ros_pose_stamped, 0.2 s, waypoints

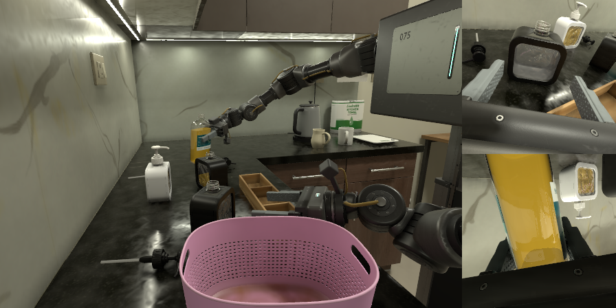R 663 -479 138, 75 60 -30, -65 75 -11, 54. L 526 92 90, 85 -51 -14, -52 -86 0, 90. Camera 651 585 331, -11 -96 -25, -99 12 -3
right_pose: {position: {x: 0.6634, y: -0.4793, z: 0.1380}, orientation: {x: -0.311, y: 0.742, z: 0.163, w: 0.571}}
right_gripper: {position: 0.0538}
left_pose: {position: {x: 0.5260, y: 0.0920, z: 0.0904}, orientation: {x: 0.726, y: -0.202, z: 0.633, w: 0.175}}
left_gripper: {position: 0.0903}

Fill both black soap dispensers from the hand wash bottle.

right_pose: {position: {x: 0.6693, y: -0.4500, z: 0.1399}, orientation: {x: -0.358, y: 0.713, z: 0.109, w: 0.593}}
right_gripper: {position: 0.0437}
left_pose: {position: {x: 0.5257, y: 0.0926, z: 0.0901}, orientation: {x: 0.726, y: -0.202, z: 0.633, w: 0.175}}
